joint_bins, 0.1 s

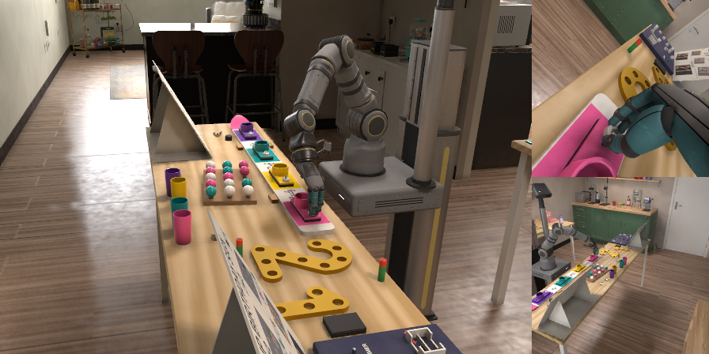R joints -8 26 37 103 22 32 -67, 364 361 42, 1 -1 -100, 2 100 -1, 12, tips 13 25 105, 18 49 105, 3 50 105. Torso joints 430. Base. Camera 800 1471 589, -25 -90 -36, -96 26 2

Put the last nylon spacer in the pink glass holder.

128 128 128 128 128 128 128 0 128 128 128 128 128 128 128 128 128 128 128 128 128
